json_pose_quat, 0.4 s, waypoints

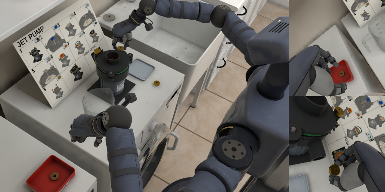R 667 -198 115, 1 0 -100, 71 71 0, 11, tips 15 29 124, 15 65 125, 7 44 64, -9 41 57, -21 40 52. L 462 321 215, 0 0 -100, -100 0 0, 25, tips 14 -19 125, 15 -74 125, 7 -43 74, -10 -40 66, -22 -39 60. Base. Camera 118 760 1059, 26 -61 -75, -87 -49 11
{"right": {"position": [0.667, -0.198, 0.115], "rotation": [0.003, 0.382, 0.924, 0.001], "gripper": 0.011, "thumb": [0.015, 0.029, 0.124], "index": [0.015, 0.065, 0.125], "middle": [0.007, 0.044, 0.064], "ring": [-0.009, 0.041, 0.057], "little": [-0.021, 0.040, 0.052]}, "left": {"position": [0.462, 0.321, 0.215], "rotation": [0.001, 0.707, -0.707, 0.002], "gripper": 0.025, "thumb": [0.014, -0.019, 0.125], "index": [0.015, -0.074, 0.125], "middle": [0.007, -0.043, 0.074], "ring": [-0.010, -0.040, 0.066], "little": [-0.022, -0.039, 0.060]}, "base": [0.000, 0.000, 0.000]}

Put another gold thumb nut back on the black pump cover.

{"right": {"position": [0.661, -0.181, 0.205], "rotation": [0.002, 0.382, 0.924, 0.001], "gripper": 0.000, "thumb": [0.017, 0.046, 0.119], "index": [0.017, 0.049, 0.120], "middle": [0.007, 0.045, 0.062], "ring": [-0.010, 0.042, 0.056], "little": [-0.021, 0.041, 0.051]}, "left": {"position": [0.462, 0.321, 0.216], "gripper": 0.026, "thumb": [0.015, -0.019, 0.125], "ring": [-0.010, -0.041, 0.066], "little": [-0.021, -0.039, 0.060]}}
